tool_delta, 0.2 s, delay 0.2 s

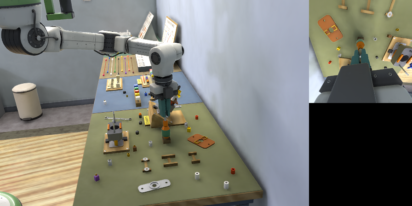R 11 480 994, 0 100 0, -90 0 -43, 9. Base. Camera 608, -2 40 92, 100 6 0

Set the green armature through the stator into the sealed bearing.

R500501494500500500491 B500500500
